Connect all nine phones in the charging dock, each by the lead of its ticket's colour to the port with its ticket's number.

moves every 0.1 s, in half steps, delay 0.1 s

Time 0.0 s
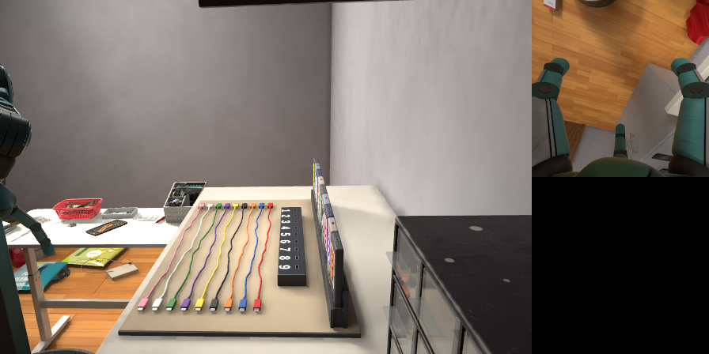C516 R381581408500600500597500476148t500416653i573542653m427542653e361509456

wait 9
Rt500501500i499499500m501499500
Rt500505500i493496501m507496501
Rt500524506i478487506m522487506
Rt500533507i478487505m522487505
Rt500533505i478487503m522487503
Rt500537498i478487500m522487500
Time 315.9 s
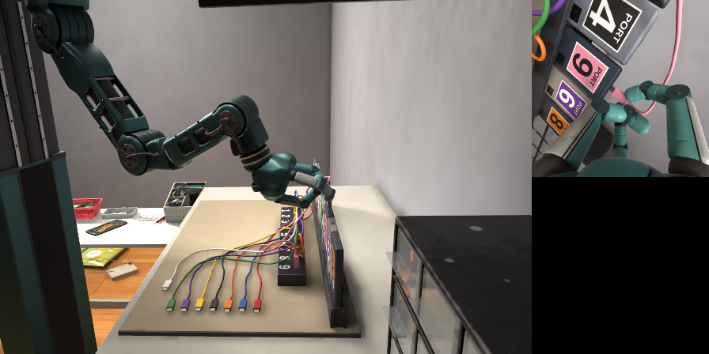C516 R529566437589546500546411503024t500529606i514508637m486508637e432546469

hold
R500504500
hold
R500504500
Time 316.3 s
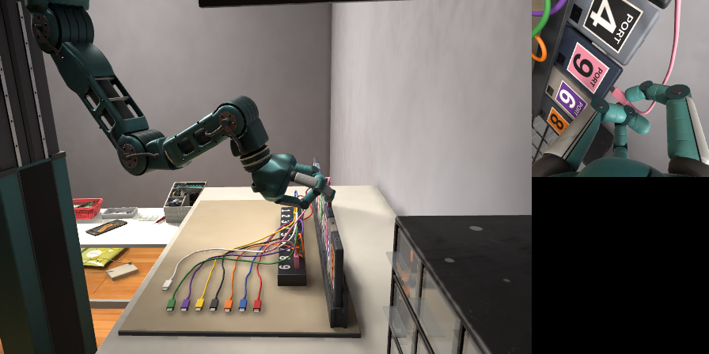C516 R529566437589546500546411503024t500529606i514508636m486508637e432546469

R500504500
R500506500
hold
R500506500
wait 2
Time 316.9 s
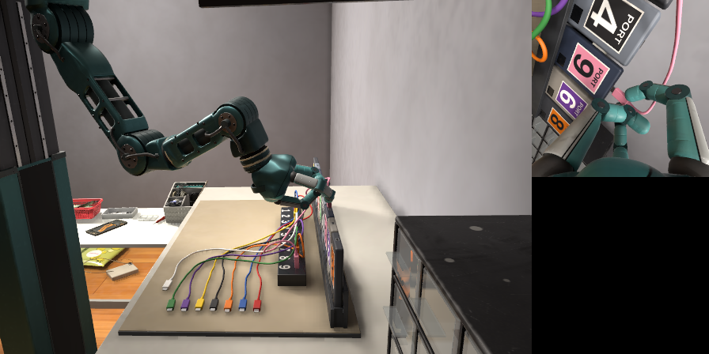C516 R529566437589546500546411503024t500529606i514508636m486508636e432546469

R500508500
R500510500
R500512500
R500514500
R500516500
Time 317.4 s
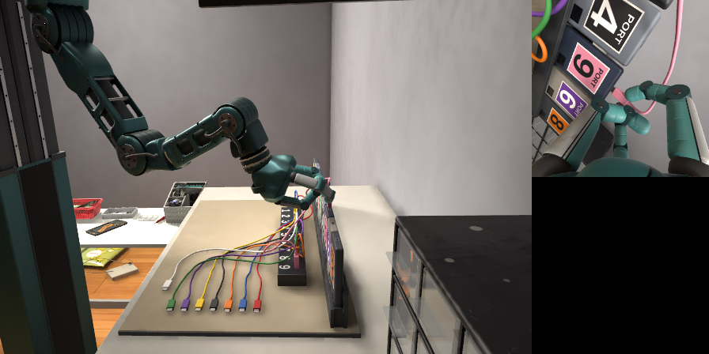C516 R529567437589545500545411503024t500529606i514508636m486508636e432546469

R500516500
R500516500
hold
R498512500
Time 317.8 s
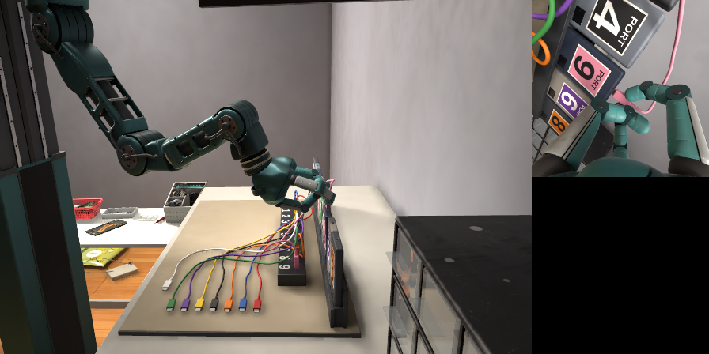C516 R529568437589546500546411503024t500529606i514508637m486508636e432546469

hold
hold
R500506500i489494492m511494492
R500502500
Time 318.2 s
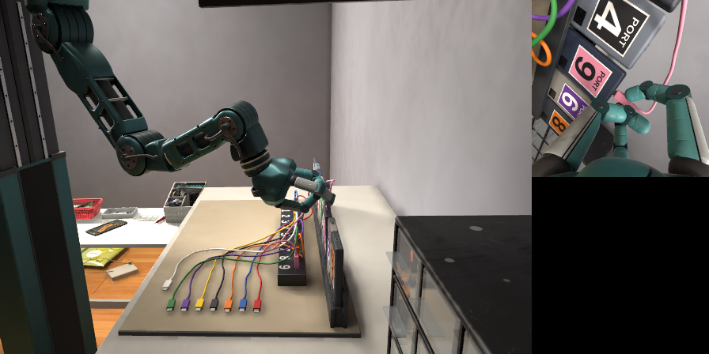C516 R529568437589546500546411503024t500529606i514508637m486508636e432546469

hold
hold
Ri501500500m499500500
Ri500500501m500500501
Ri499500500m501500500
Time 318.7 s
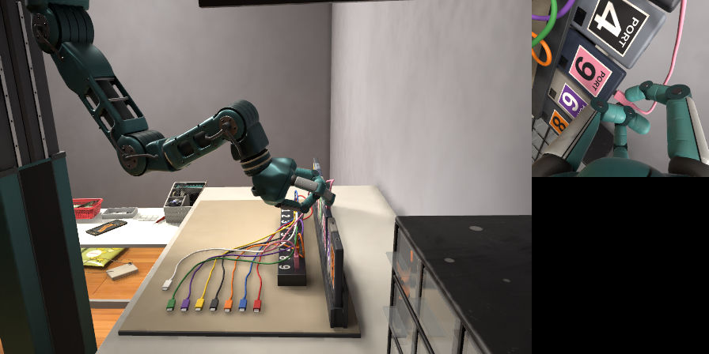C516 R529568437589546500546411503024t500529606i514508637m486508637e432546469

R500500500t500499500
Ri499500500m501500500
hold
hold
hold
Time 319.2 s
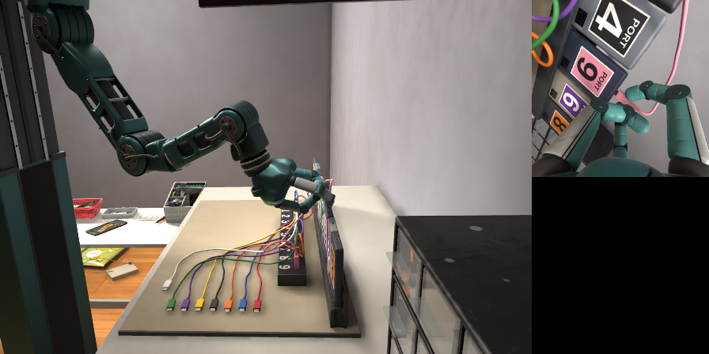C516 R529568437589546500546411503024t500528606i514508638m486508637e432546469

hold
R492498500t500500498i498499500m502499500
R482496502i498499501m502499501
R474494502t500501498
R467492501t500500498
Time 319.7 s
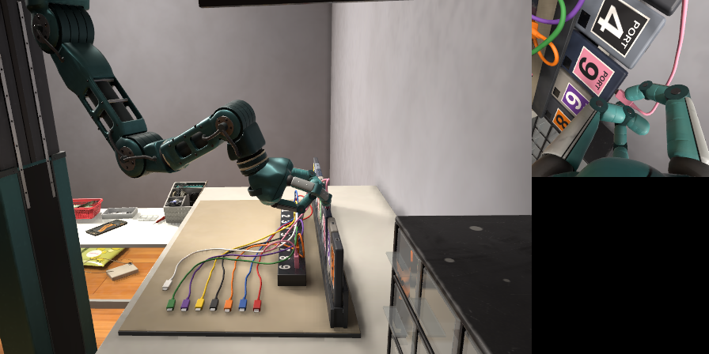C516 R527568438589546500546411503023t500528605i514508639m486508639e431547470

R459488501502502500500t500499500i498499501m502499501
R455484501502504502500
R480474502504510501500t500499500i498499501m502499501
R506468501504512501500t500500499i498499501m502499501
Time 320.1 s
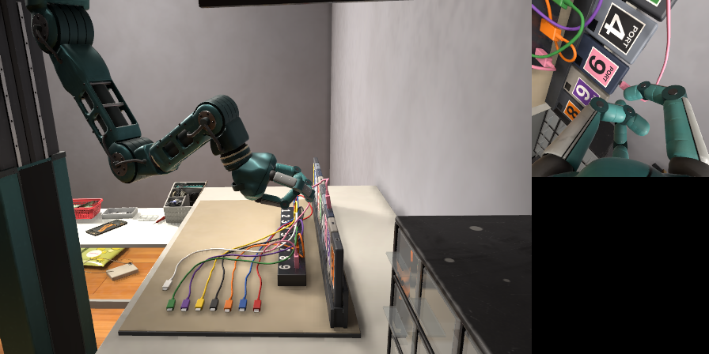C516 R519565438588547499547412501020t500528604i512507640m488507640e426551471

R516476501t500500498i498499500m502499500
Rt500500498i498499501m502499501
R502500500t500500499i498499500m502499500
Rt500501500i498499500m502499500
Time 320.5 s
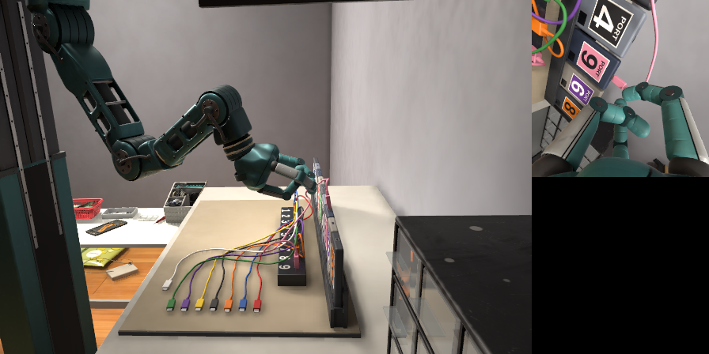C516 R521562438588547495547412497017t500528602i510506641m490506641e428549470

Rt500501501i498499500m502499500
Ri498499500m502499500
Rt500501502i500500505m500500505
Rt500500501
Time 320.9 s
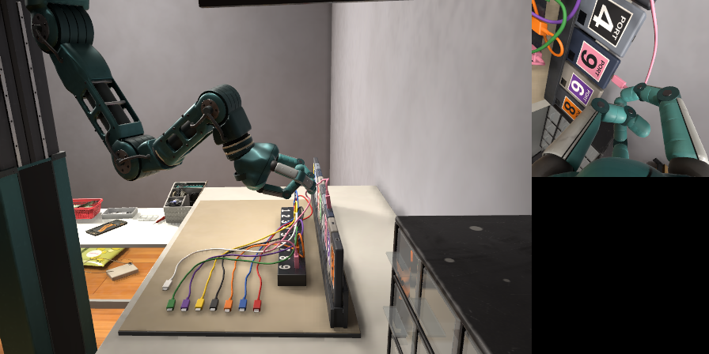C516 R521561438588547495547412497014t500528603i508505641m492504641e428549470

Rt500500501i502501505m498501505
Ri504502505m496502505
Rt500500501i505503505m495503505
Rt500501501i505503505m495503505
Rt500501502i503502504m496502504
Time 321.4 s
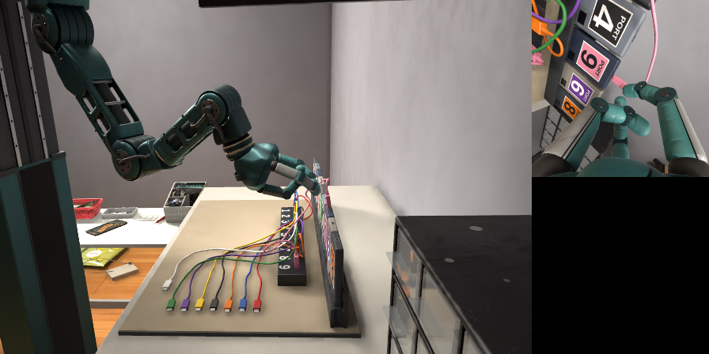C516 R521561438588547495547412497021t500529604i512507649m488507649e428549470

hold
hold
hold
hold
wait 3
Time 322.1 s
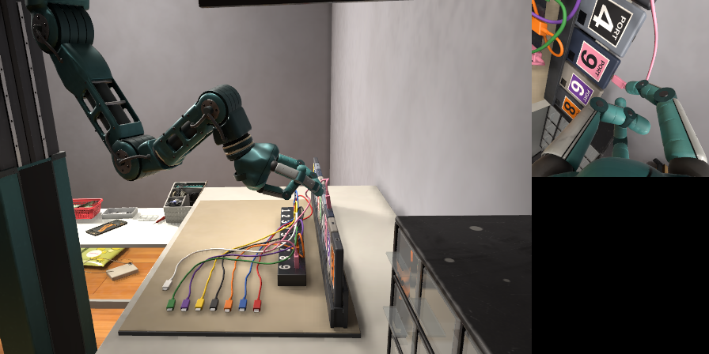C516 R521561438588547495547412497027t500530606i515509653m484509653e428549470

hold
hold
hold
R506500501
R515502501
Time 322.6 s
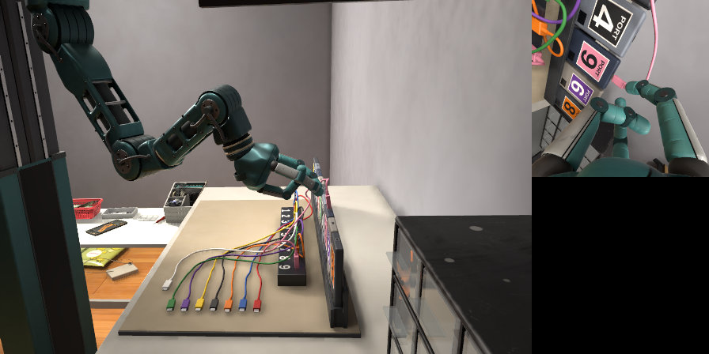C516 R521561438588547495547412497027t500530606i515509653m484509653e428549470

R519502502
R519502502
R517502502
R513500501
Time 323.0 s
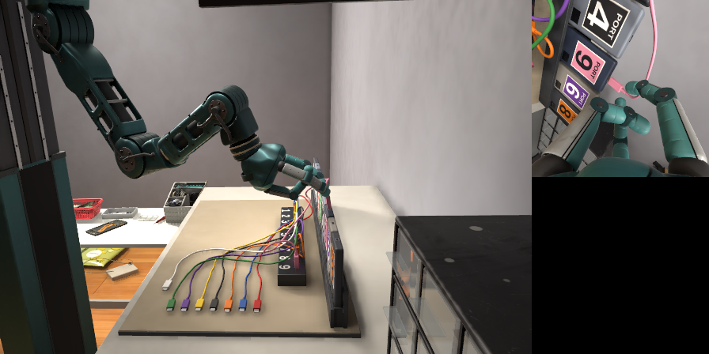C516 R524562438588547495547412497027t500530606i515509653m484509653e430548470

R508498500
hold
hold
hold
Ri492495500m509495500
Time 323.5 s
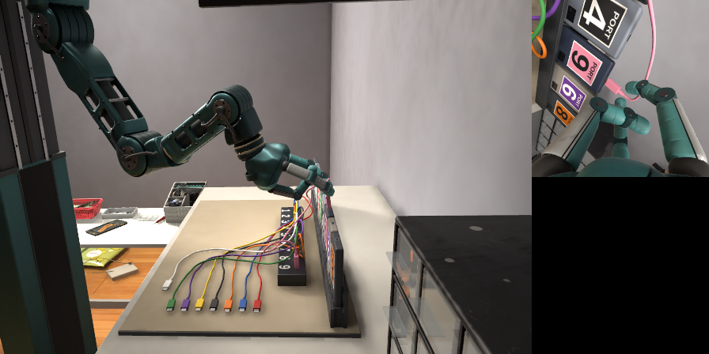C516 R526562438588547495547412497027t500530606i515509653m484509653e431547470

hold
hold
hold
Ri496497498m504498498
